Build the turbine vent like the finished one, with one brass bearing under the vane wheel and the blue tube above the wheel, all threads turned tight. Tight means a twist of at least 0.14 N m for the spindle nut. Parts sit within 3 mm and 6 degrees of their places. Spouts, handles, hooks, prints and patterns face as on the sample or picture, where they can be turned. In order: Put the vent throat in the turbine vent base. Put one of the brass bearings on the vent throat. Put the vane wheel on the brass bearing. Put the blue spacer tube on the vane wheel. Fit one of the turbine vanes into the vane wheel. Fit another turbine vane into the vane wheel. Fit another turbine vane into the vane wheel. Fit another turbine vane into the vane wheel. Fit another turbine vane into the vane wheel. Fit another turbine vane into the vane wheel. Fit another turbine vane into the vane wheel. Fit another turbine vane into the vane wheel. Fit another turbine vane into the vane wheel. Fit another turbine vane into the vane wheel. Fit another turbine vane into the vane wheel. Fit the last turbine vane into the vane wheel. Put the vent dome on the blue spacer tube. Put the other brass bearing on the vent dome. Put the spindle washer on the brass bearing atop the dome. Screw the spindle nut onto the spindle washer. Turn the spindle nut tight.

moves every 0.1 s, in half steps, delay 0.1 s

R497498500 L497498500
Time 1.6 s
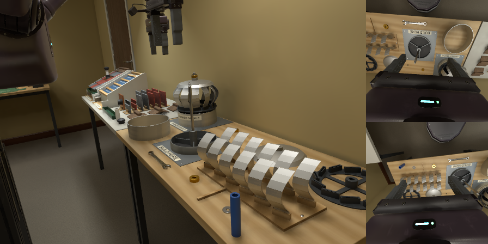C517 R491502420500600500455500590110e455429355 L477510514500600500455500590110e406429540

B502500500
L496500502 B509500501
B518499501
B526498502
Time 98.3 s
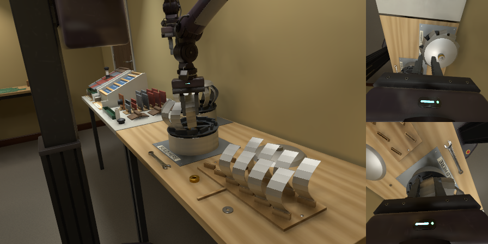C517 R502564485501600502400501504034e537459430 L488515599500600500589500547022e417426590

hold
hold
hold
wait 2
R501500496
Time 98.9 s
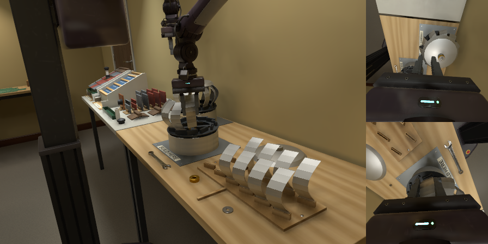C517 R502564485501600502400501504034e537459430 L488515599500600499589500547022e417426590

hold
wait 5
R497500498
R495504496
R495506496
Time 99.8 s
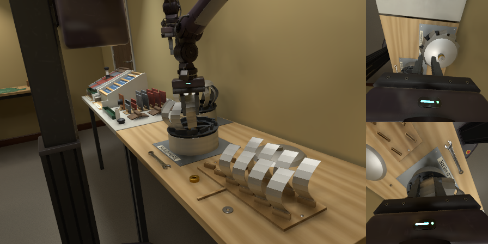C517 R502564485501600502400501504034e537460430 L488515599500600499589500547022e417426590

R498508496
R500510497
R500510497
R497508498
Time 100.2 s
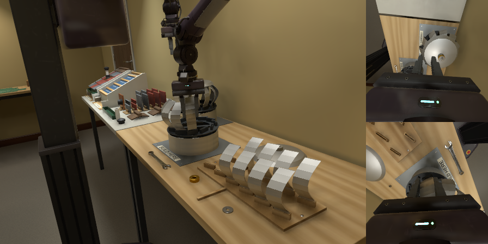C517 R501566485501600502400501504034e537461430 L488515599500600499589500547022e417426590

R498508499
R500510497
R500510497
R500508497
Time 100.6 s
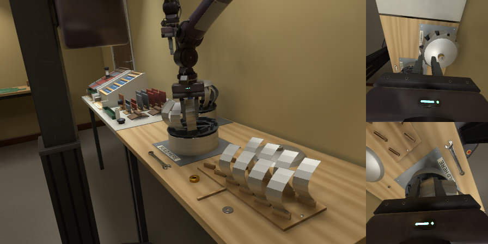C517 R501569485501600501400501504034e537462431 L488515599500600499589500547022e417426590

R500508497
R498506499
hold
hold
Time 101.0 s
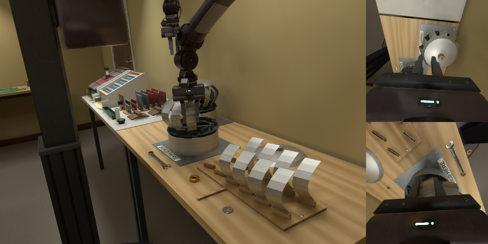C517 R501570485501600502400501504034e537463431 L488515599500600499589500547022e417426590

hold
R491500498500506500500
R481498498501516498500
R474498500501524498500e496508515
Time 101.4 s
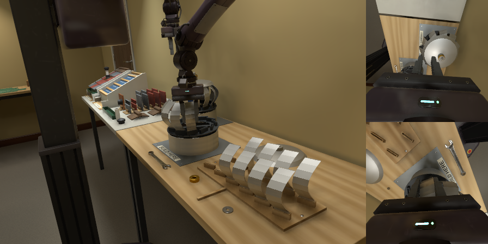C517 R500570485502600502400501510034e536464432 L488515599500600499589500547022e417426590

R470500502500530500500e495510519
R469500504499532502500
R468498506500532500500
R471498508500532500500
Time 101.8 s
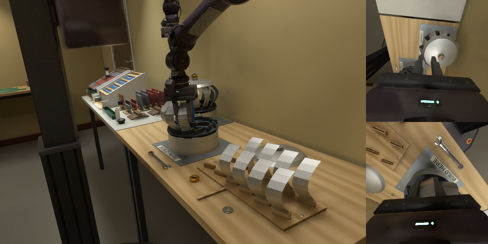C517 R493570487502600501406502533034e535467436 L488515599500600499588500547022e417426590

R471500508502530501500
R477500507502526501500
R479500507500520500510
R490500503500512500508
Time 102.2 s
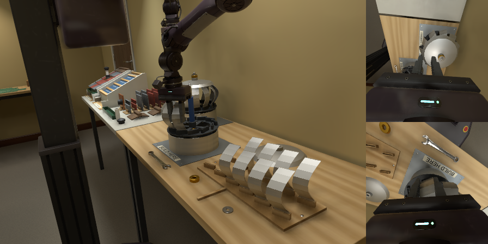C517 R488571489502600501414502551034e533471440 L488515599500600500588500547022e417426590

R496498499
hold
hold
hold
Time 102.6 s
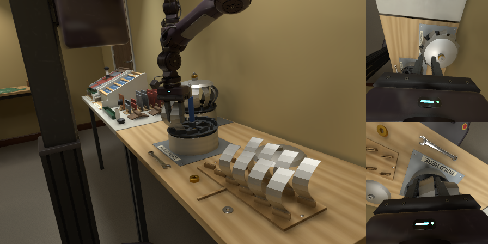C517 R488570489502600501415501553042e533471440 L488515599500600500589500547022e417426590

hold
hold
R500488497
R500472497
R500448497500500500503e506468502
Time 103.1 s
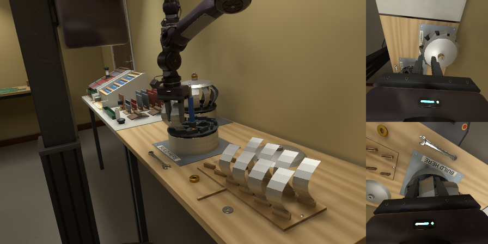C517 R488569489502600501415501553042e534470439 L488515599500600499589500547022e417426590

R500430497500500500503e508452503
R498428499500500500503e505436509
R499440494500500500503e505440504
R504464485500502500500
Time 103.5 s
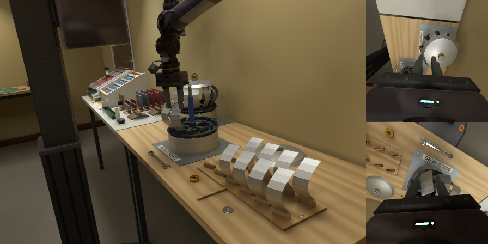C517 R488554489502600501415501553045e535458440 L488515599500600499589500547022e417426590

R514488473500506500500
R526506450500512500500
R537518430500516500500
R545526413503518500503e507504389
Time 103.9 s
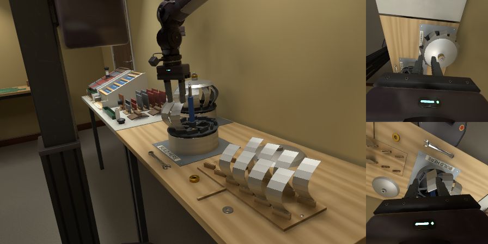C517 R492553481502600501419501558045e537457428 L488515600500600499589500547022e417426590

R550528402503522500500e498500369
R551528398501524498500e485502362
R551528398501524498500e468502359
R551528398503524500500e445510349
